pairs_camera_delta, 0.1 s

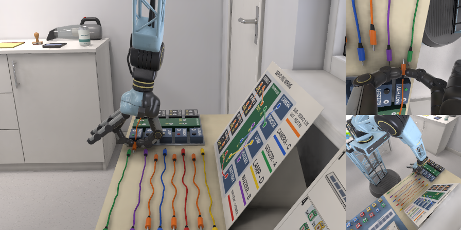R -114 91 1104, -16 93 32, -99 -14 -10, 6, tips 0 -16 158, 30 125 157, 0 14 161, -30 125 157. Base. Camera 463, -2 -94 -33

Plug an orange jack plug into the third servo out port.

position x=+0 y=+0 z=+0 grip=-6 thumb thumb_x=+0 thumb_y=+16 thumb_z=-11 index index_x=+0 index_y=-8 index_z=+7 middle middle_x=+0 middle_y=-27 middle_z=-20 ring ring_x=+0 ring_y=-8 ring_z=+6
